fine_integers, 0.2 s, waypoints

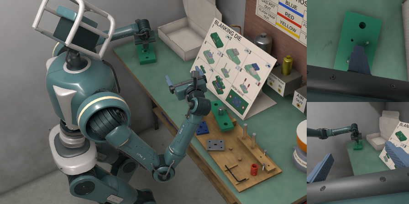R 398 -104 336, 15 99 -7, 98 -14 11, 110. L 463 540 59, 10 46 -88, 98 -22 0, 0. Base. Camera -76 -1179 1275, 22 70 -67, 92 -38 -9
39839,-10385,33601,-13249,-12705,-13535,11000,46345,53953,5892,-21762,-17360,-5449,0,0,0,0

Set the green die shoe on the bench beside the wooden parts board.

39842,-10387,33600,-13251,-12706,-13535,11000,46341,53961,5903,-21777,-17328,-5433,4752,8,63,0
